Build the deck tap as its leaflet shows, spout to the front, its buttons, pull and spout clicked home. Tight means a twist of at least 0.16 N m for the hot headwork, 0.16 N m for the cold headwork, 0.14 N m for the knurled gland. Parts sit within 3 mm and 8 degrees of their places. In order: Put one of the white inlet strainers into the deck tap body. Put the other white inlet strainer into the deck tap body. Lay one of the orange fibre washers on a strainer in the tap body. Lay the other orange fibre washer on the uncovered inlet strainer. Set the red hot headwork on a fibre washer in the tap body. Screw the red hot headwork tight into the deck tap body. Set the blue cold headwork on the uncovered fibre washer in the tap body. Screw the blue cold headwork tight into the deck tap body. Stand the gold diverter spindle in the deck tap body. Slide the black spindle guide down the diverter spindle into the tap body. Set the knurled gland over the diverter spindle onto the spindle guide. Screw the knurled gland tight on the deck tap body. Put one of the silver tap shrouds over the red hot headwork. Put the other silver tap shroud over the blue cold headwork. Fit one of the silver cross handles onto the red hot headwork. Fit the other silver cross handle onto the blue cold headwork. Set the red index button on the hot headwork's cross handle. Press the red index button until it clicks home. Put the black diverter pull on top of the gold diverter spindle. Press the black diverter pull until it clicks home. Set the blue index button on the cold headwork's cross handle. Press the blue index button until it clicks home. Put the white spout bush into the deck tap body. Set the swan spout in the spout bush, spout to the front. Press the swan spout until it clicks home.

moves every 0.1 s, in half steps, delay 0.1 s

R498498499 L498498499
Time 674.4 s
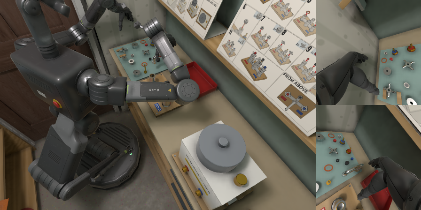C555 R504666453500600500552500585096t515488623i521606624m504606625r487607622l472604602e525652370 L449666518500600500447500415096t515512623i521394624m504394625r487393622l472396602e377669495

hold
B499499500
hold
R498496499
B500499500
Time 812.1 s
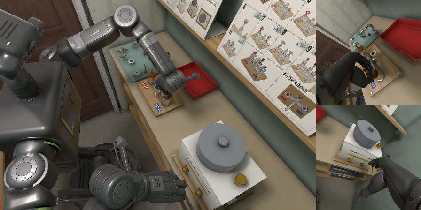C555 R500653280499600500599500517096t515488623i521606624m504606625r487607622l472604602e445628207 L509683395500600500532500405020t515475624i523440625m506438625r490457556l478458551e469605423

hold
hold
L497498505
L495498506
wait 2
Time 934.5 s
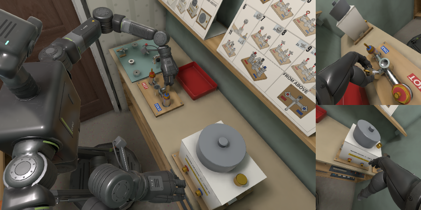C555 R500652280500600500599500517096t515488623i521606624m504606625r487607622l472604602e445628207 L509689419500600500482500598021t516473624i523437625m505435625r490457556l478458551e435631466

L499496498500572500500t500494498i500503499m500503499
L499498498501532502500t500501500i500499500m500499500
L499498498t499501500
Lt498501500i500498500m500498500
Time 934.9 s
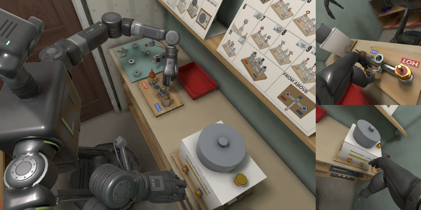C555 R500653280499600500599500517096t515488623i521606624m504606625r487607622l472604602e445628207 L509689419500600499513500599025t517475624i523436625m505435625r490457556l478458551e442633461

Lt498501500i500498500m500497500
Lt498503500i500495500m500495500r500501501l500501501
Li500495500r500501502l500501504
Lm501497500r500502506l500501503
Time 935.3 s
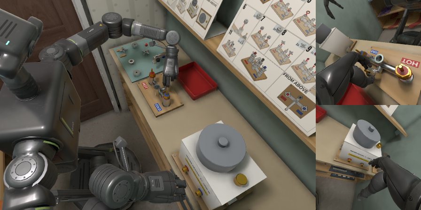C555 R500653280499600500599500517096t515488623i521606624m504606625r487607622l472604602e445628207 L510689419500600500514500599032t516478624i523432625m505430625r490458556l478459552e443633461

L498498501500478500500i500498500r500501504l501501505e483492512
L498498501500438500500r500503504l501501504
L498498501500408500500t500499500r500502503l501501504
L496500501500396500500r500501503l500500502e423482542
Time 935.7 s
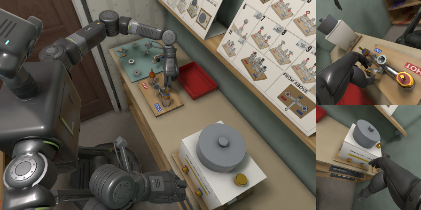C555 R500653280499600500599501517096t515488623i521606624m504606625r487607622l472604602e444627207 L510689419500600500486500599035t515479624i523429625m506428625r490460562l479461558e439631464

L498498501499402498500
L499496498499412498500l500500501e452468521
L501496498499422498500r500499501
L501498498500426500500r500499501
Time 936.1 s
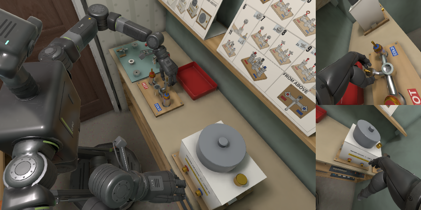C555 R500652280500600500599500517096t515488623i521606624m504606625r487607622l472604602e444628207 L510689419500600500429500570034t515478624i523429625m506428625r490461565l478461559e426627470

L499500498500428500500r500499501
L500498500500428500500e496518501
L501498502500422500500e504540499
L501500504500410500500e520544492
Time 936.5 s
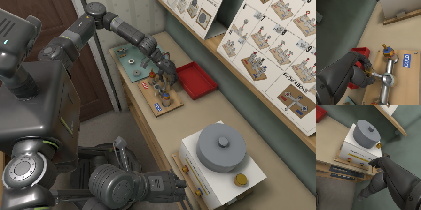C555 R500653280500600500599500517096t515488623i521606624m504606625r487607622l472604602e444627207 L510689419499600500402499520034t515478624i523429625m506428625r490460566l478461560e424628471

L503498503501402498500t500496500i500503500m500504500
L502496501502396499500t500495500i500504500
L502496501502408499500i500504500m500504500
L502498499502446499500t500501500i500504500m500504500
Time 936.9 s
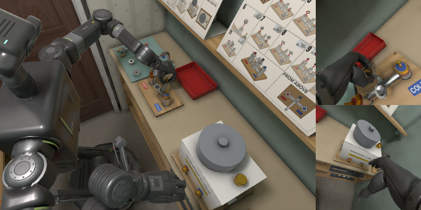C555 R500653280500600500599500517096t515488623i521606624m504606625r487607622l472604602e444627207 L510689419500600499408500461028t515475624i523432625m506432625r490460566l478461560e430632468

Li500504500m500504500
L499500502i500504500m500499500
Li500504500m500499500
Li500504500
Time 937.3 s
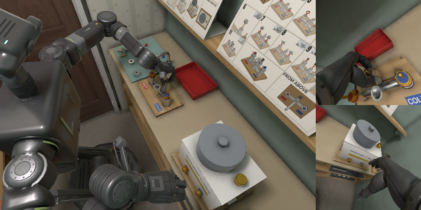C555 R500653280500600500599500517096t515488623i521606624m504606625r487607622l472604602e444627207 L510689419500600500415500447027t515476624i524437625m506433625r490460566l478461560e436633465

L498498501500514500500t500492498i500503499m500504499l500500499
L498500499500550500500t501484497i499506498m500507498r500500497l501500497
L498500499498580501500t501484496m500507497
L496498501498594501500t501482495i499508497m499507497r500500497l501499497e441486526
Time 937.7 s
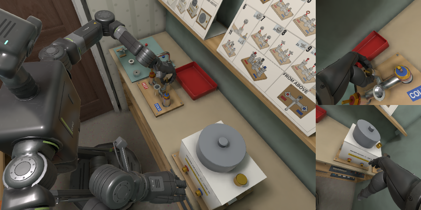C555 R500653280499600500599500517096t515488623i521606624m504606625r487607622l472604602e444627207 L510689419500600500406500467022t516474624i524438625m506435625r490460564l479461558e433633467

L496500501500594500500t501479493i498510496m499510496r500500497l501500498
L498498501500588500500t501476492i498513496m499512496l500500498e469480514
L498498501498582501500t501473491i498514495m500513495r500500497l500500498
L499498502498580499500t501471489i498516494m500515494l500500498
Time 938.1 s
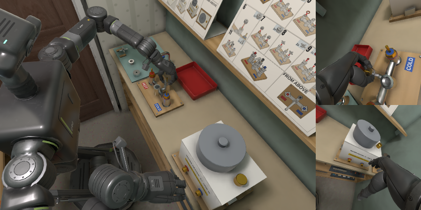C555 R500653280499600500599500517096t515488623i521606624m504606625r487607622l472604602e444627207 L510689419499600501404499529021t516472624i524438625m505435625r490460561l479460555e424630471

L499498502498580499500t501470488r500499497l500499498
L501498502499582498500l500499498
L500498500499588498500l500499498
L500498500498594501500t498471488r499499498
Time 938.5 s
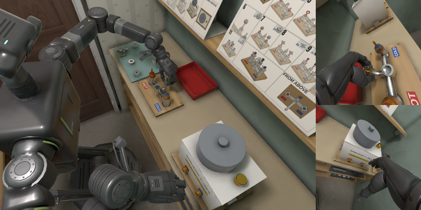C555 R500653280500600500599500517096t515488623i521606624m504606625r487607622l472604602e444627207 L509689419500600501434499575019t519471624i525438625m506436625r491459558l479459552e425631470

L500496500498598501500e565514468
L498496499498592501500t494472489r499499499l500499499
L498496499498558499500
L498496499500524500500t489472489r500499499
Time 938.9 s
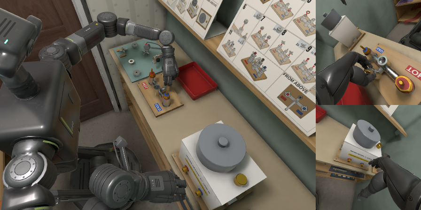C555 R500653280499600500599501517096t515488623i521606624m504606625r487607622l472604602e444627207 L510689419500600499493501600017t526470623i524438625m505438624r490458556l478458551e438635464

hold
Lt486472488r500499500
Lt491474489i498510496m500512494
Lt495487496i499504498m500507497
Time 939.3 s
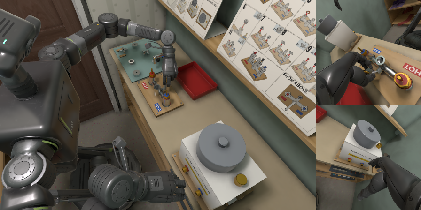C555 R500652280500600500599500517096t515488623i521606624m504606625r487607622l472604602e444627207 L508689419500600500495500600016t522470623i524442624m505437624r490457556l478458551e438635464

L506496500499502498500t501500500i500499500m500501500
Lt501501500i500498500m500499500
L504498501500502500500t500502500i500498500
Lt499502500i500498500m500498500
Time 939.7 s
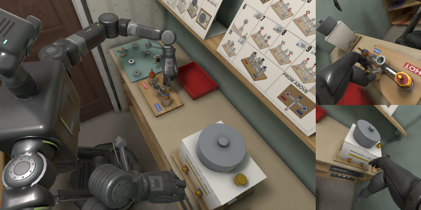C555 R500653280500600500599500517096t515488623i521606624m504606625r487607622l472604602e444627207 L509689419500600500496500600020t524472624i524439624m505435625r490457556l478458551e438635464

Lt498503500i500497500m500497500
Lt495506500i500492501m500494500r500501502l500501501
Lt492506500i500490501m501495500r500503504l501502505
Lt493504501i499493501r500501505l500502504
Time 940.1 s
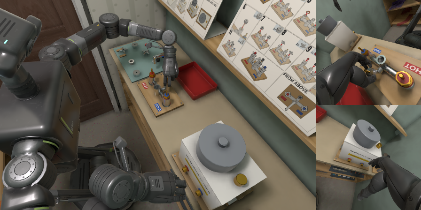C555 R500653280499600500599500517096t515488623i521606624m504606625r487607622l472604602e444627207 L509689419500600500497500600030t521477624i525433625m505430625r490458557l478459551e439635463

Lt496500501i499498501r500501503l500500504
Lr500500502l500501504
Li500501500r500500502l501501504
Lr500500502
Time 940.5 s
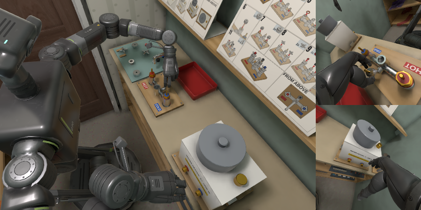C555 R500653280499600500599500517096t515488623i521606624m504606625r487607622l472604602e444627207 L509689419500600500497500600035t516478625i524429626m506429625r490459562l478461558e439635463

Lt499496500i500505500m500502501r500500504
Lt499494500i500505500m500504501
Li500506500m500505500
Lt500500499i500506500m500506500
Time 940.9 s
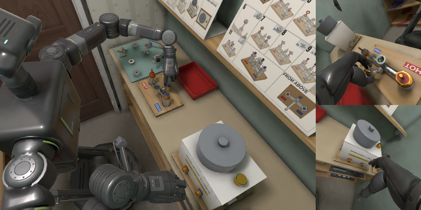C555 R500653280499600500599500517096t515488623i521606624m504606625r487607622l472604602e444627207 L509689419500600500497500600028t515476625i524433626m506431626r490459566l479461559e439635463

Li500506500m500506500
Li500501500m500505500
Lt501489498i499504498m500503498
Lt502476494i498509497m500507496r500500497l500499498
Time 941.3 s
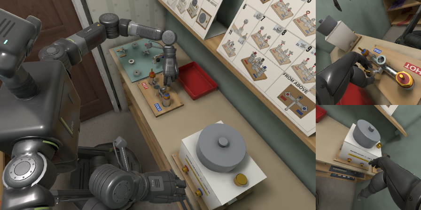C555 R500653280499600500599500517096t515488623i521606624m504606625r487607622l472604602e444627207 L509689419500600500497500600025t515477624i524437626m506436626r490459566l479461559e439635463

Lt503468489i498514495m499511494l501500497
Lm499512494r500500497l501499497
Li498515494m499514494r500500497l501499498
Lt502469488i497516494l500500498
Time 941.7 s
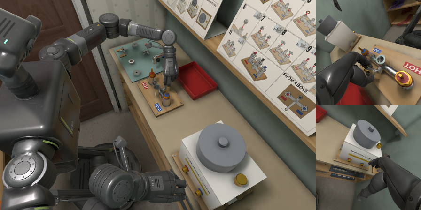C555 R500653280500600500599500517096t515488623i521606624m504606625r487607622l472604602e444627207 L509689419500600500497500600021t516473624i524438625m506436625r490459562l479460556e439635463

Lt503467487i497516494m500516493r500500497l500500498
Ll500500498
Lr500499497l500499498
hold
L499496498500504500500r500499498l500499498
L499496498500522500500
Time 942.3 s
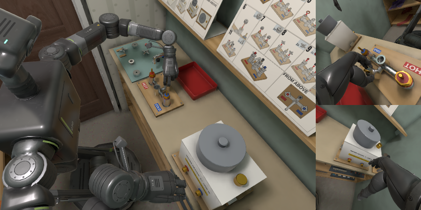C555 R500653280500600500599500517096t515488623i521606624m504606625r487607622l472604602e444627207 L509689419500600500497500600021t516473624i525438625m507436625r490459558l478459553e439635463

L499496498500538500500
L499498498500548500500t501467487m499515493r499499499l500499499
L498496499500546500500e536496474
L496496501500530500500
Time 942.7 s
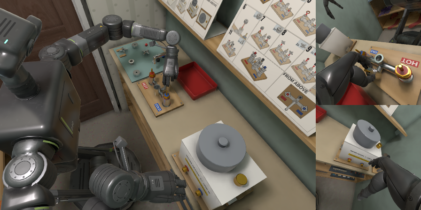C555 R500653280499600500599500517096t515488623i521606624m504606625r487607622l472604602e444627207 L510689419500600500518500598020t520473624i525438625m506438625r490458557l478458551e444635460

Lt494467487m499512494r500499499
hold
Lt492467487
hold
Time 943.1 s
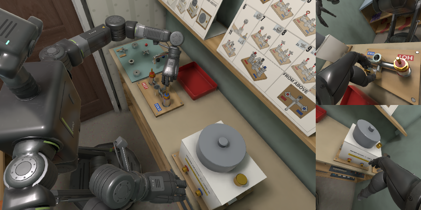C555 R500653280499600500599501517096t515488623i521606624m504606625r487607622l472604602e444627207 L510689419500600500530500595020t522472624i524438625m505438624r490457556l478458551e447635458

L498498499500508500500
L498498499500520500500t492468487m501513494
L498498499500522500500
hold
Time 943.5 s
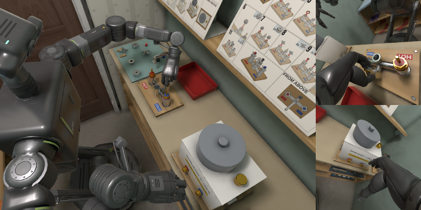C555 R500653280499600500599500517096t515488623i521606624m504606625r487607622l472604602e444627207 L510689419500600500537500593020t519473624i524437625m505438624r490457556l478458551e449635456

hold
Lt494469488m500511495
L494498500500504500500t495485496i498508498m500506498
Lt500501500i500499500m501500500
L496498499500504500500m501499500
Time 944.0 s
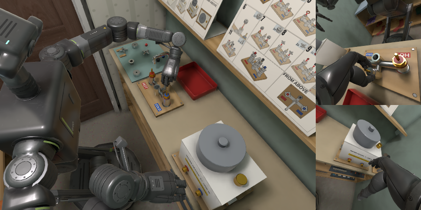C555 R500653280499600500599501517096t515488623i521606624m504606625r487607622l472604602e444627207 L510689419500600500540500592020t519473624i524437625m505438625r490457556l478458551e449635456

Lt500501500i501498500m500498500
Lt499501500i500498500m500498500
Lt499502500i500496500m500497500
Lt497505500i500493500m500492500r500501502l500501501
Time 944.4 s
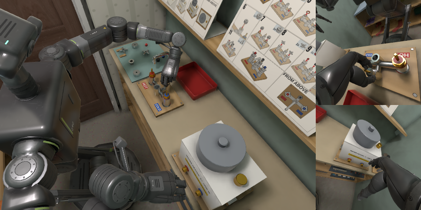C555 R500653280500600500599500517096t515488623i521606624m504606625r487607622l472604602e444627207 L509689419500600500541500591027t520476625i525434626m505435625r490457556l478458551e449635456

Lt496504500i499494500m501493500r500502506l501503503
Lt497501500r500501504l501502506
Lr500503504l501501504
Lt499499500r500502504
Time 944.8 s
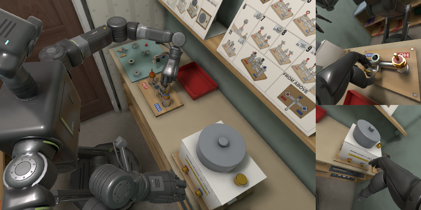C555 R500653280499600500599501517096t515488623i521606624m504606625r487607622l472604602e444627207 L509689419500600500542500591037t516480625i524428626m506428625r490459560l478460555e449635456

Ll500500502
hold
L498486501r500500502l500500502
L498466501r500499502
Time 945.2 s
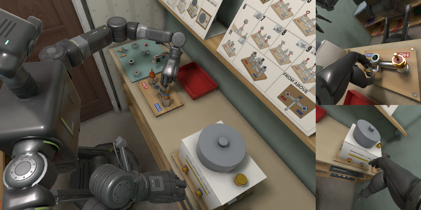C555 R500653280499600500599501517096t515488623i521606624m504606625r487607622l472604602e444627207 L509689419500600500542500591036t515479625i524428626m506428625r490461564l478460557e449635456

L492442502500498500500t500505500i500495500m500494501l500500501
L480424504500496500500t500508500i500491500m500491501e482464516
L452426508500490500500m500492500l501500501
L421446515500480500500i500496500
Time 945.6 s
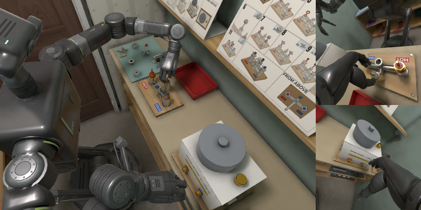C555 R500653280499600500599500517096t515488623i521606624m504606625r487607622l472604602e444627207 L507677419500600500540500592049t515485625i524421626m506421626r490460566l478460559e447631458

L397470527500472500500l501501501
L392482537500468500500
L392494545498464501500
L399506553498462501500
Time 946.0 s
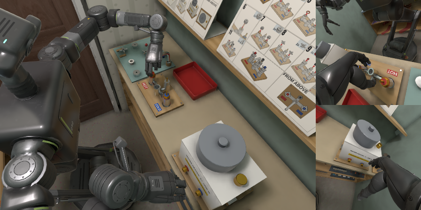C555 R500653280499600500599500517096t515488623i521606624m504606625r487607622l472604602e444627207 L487671425501600501521499598053t515487625i524419626m506419625r490460566l479461560e427628470

L408516563499462502500
L422528574501462502500
L440544577500466500500
L457560578500470500500
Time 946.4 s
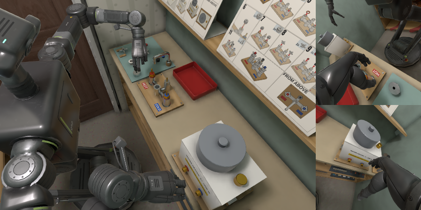C555 R500652280500600500599500517096t515488623i521606624m504606625r487607622l472604602e444627207 L470676438500600500494500600053t515487625i524419626m506419625r490460566l479461560e400628475

L476570566500476500500
L492572548500482500500
L499562530501490502500
L502546514
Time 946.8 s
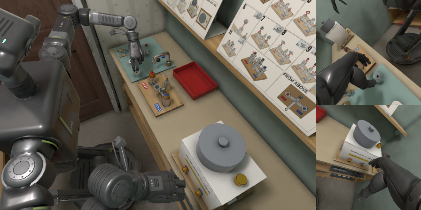C555 R500652280500600500599500517096t515488623i521606624m504606625r487607622l472604602e444627207 L465691451500600500478500598053t515487625i524419626m506419625r490460566l479461560e388629475

L501530504500500500500
hold
hold
hold
